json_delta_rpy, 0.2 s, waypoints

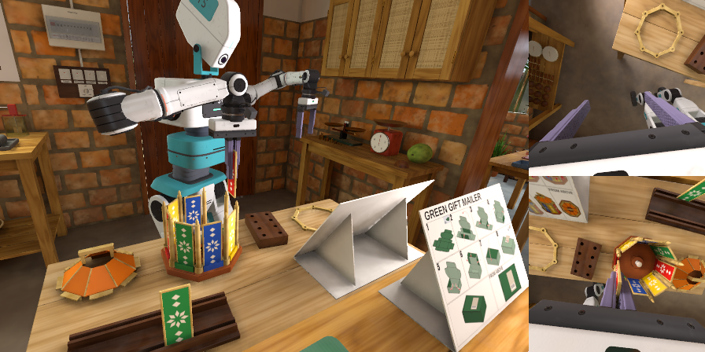R 380 -221 260, -1 0 -100, -47 -88 0, 4. L 350 375 300, 0 0 -100, 0 -100 0, 128. Base. Camera 849 -808 538, -48 80 -35, 84 53 6

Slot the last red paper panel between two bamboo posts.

{"right": {"position": {"x": -0.5, "y": 0.2, "z": -35.8}, "rotation": {"roll": 0.0, "pitch": -0.1, "yaw": 0.4}, "grip": 0.00}, "left": {"position": {"x": 0.1, "y": -0.1, "z": 0.2}}, "base": {"forward": -0.1, "left": 0.0, "turn_left": 0.0}}
